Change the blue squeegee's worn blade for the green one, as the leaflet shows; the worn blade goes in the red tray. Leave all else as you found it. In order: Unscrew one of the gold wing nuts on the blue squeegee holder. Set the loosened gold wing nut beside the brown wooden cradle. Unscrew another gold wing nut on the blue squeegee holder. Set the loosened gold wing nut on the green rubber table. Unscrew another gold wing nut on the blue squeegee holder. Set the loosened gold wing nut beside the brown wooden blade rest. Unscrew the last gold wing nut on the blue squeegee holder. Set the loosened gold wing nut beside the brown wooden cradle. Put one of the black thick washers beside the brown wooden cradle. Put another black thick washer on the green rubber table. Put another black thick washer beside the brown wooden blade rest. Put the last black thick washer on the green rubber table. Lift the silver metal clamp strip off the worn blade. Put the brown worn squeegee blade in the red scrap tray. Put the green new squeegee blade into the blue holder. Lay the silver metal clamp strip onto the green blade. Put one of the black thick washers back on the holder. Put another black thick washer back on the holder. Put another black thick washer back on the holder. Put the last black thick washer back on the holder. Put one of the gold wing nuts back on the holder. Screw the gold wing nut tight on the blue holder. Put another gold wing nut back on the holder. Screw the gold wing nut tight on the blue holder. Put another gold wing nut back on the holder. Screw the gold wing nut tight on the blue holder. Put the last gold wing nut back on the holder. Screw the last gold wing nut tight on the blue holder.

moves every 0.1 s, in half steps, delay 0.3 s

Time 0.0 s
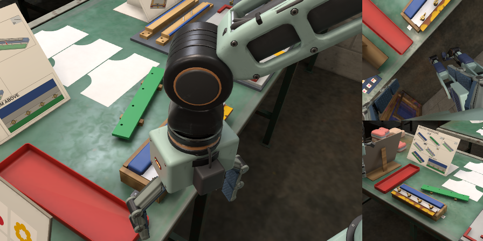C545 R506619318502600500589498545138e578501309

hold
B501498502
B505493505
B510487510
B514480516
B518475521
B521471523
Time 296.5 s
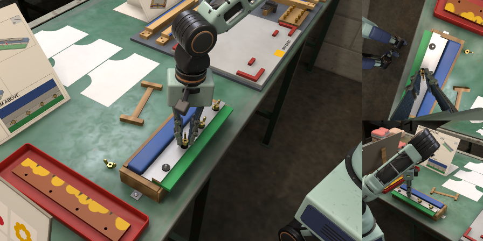C545 R508651388500600500400500495015e579535413

hold
R500502500500548500500
R500502500500596500500
R500502500501612498500e483468466
R500502500501614498500
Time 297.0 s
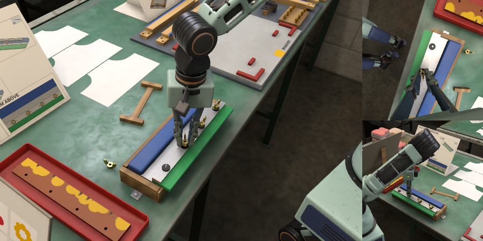C545 R508651388500600500400500495015e579535413

R500502500501612498500
R500502500501614498500e483474461
R498504499501612498500
R498504499500614500500
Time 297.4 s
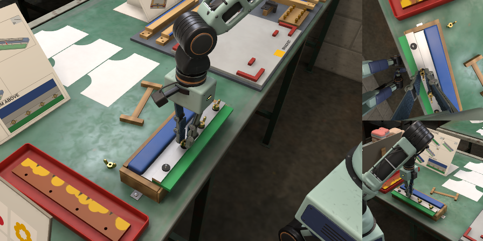C545 R508651388500600500425500566015e576528406

R497504501500612500500
R497504501500612500500e484482464
R499504502501614498500
R499504502501610498500
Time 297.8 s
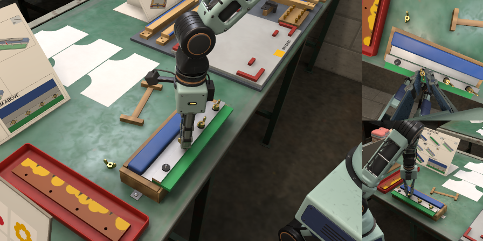C545 R508651388500600500502500600015e572522397

R499504502503612499500
R499504502503612499500e483488466
R499504502503612499500
R499504502501612498500
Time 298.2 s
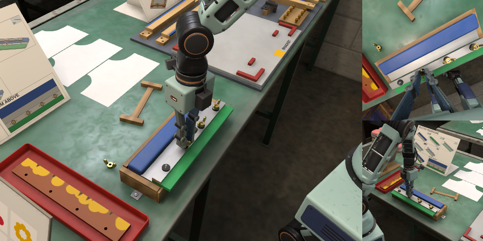C545 R508651388500600499577501564015e569518389

R499504502501614498500
R499504502503612499500
R501504503503610499500e486496471
R501504503501604498529
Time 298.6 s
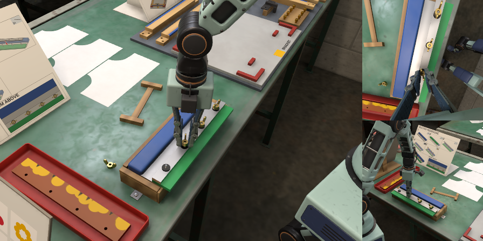C545 R508651388500600499599500483015e566515381

R501504503500560500500
R502504501500506500500
R502504501501448498500
R502504501501402498500
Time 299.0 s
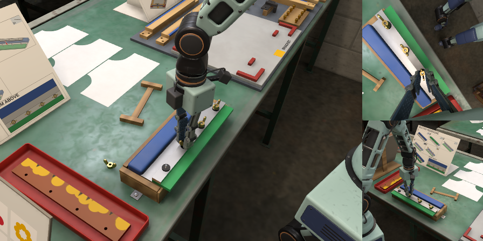C545 R508651388500600500554500416015e563514374

R501504503500382500500
R500502500499380502500e514508540
R501500498500382500500
R500500500500382500500
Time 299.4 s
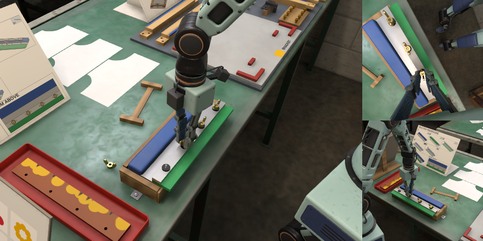C545 R508651388500600500576500435017e564514376

R500500500500384500500
R499500502499382502500e520516542
R500500500498386499500
R500500500498386499500
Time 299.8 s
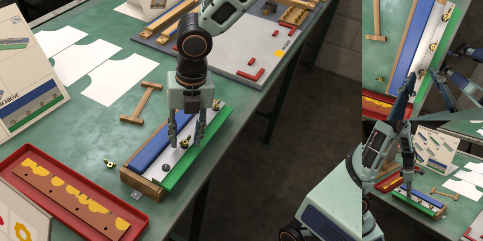C545 R508652388500600500598500519044e567516384

R500500500500382500500
R500500500499384502500e519524546
R500500500497384501500
R500502500500382500500
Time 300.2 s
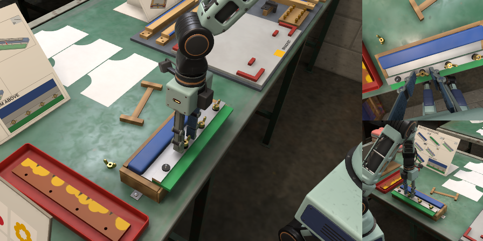C545 R508651388500600500546500589044e570520392

R500502500500384500500e514530540
R500500500500384500500
R499500502500386500500e516536543
R501500498500382500500
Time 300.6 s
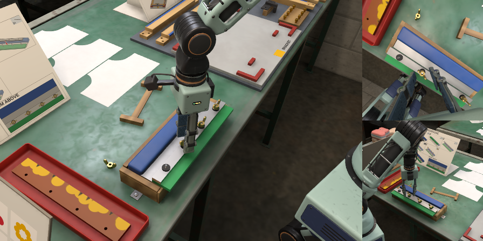C545 R508652388500600500460500592044e574525402

R500500500500386500500
R500500500499386502500
R500502500499384502500e513542537
R500502500500384500500
